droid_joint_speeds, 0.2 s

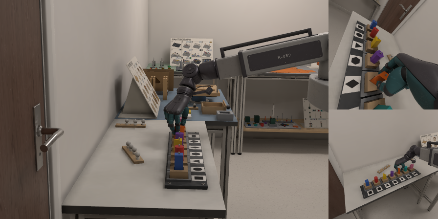R joints 11 76 69 38 -65 -81, 621 2 75, 0 -1 -100, 55 83 0, 15, tips 15 31 122, 24 61 123, 7 61 123, -8 29 64, -17 31 57. Torso joints 693. Base. Camera 626 1568 504, 3 -98 -22, -100 -3 2

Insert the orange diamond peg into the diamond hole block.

[0.00, -0.04, 0.005, 0.01, 0.03, -0.02, 0.99, 0.000, 0.000, 0.000, 0.000, 0.000, 0.000, 0.000, 0.000, 0.000, 0.000, 0.000, 0.000, 0.000, 0.000, 0.000, 0.000, 0.000, 0.000, 0.00]
